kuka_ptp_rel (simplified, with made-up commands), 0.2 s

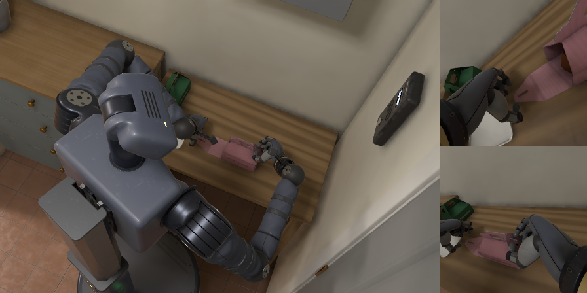R joints 16 24 -18 93 68 -61 9, 522 -90 94, -22 68 -70, 95 31 0, 8, tips 18 31 106, 18 63 108, 6 44 75, -10 40 66, -21 39 59. L joints 69 31 -115 111 22 -82 120, 453 121 19, 0 0 -100, -95 -32 0, 29, tips 16 -17 107, 16 -77 108, 6 -43 74, -10 -40 66, -22 -39 59. Torso joints 768. Base. Camera -217 -401 1448, 42 26 -87, 67 -74 10

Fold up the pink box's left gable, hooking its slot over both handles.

R: GRIP(7.9)
L: PTP_REL {A1 -1.57, A2 -0.51, A3 -0.24, A4 -1.64, A5 -1.15, A6 0.60, A7 0.60}
L: GRIP(29.0)
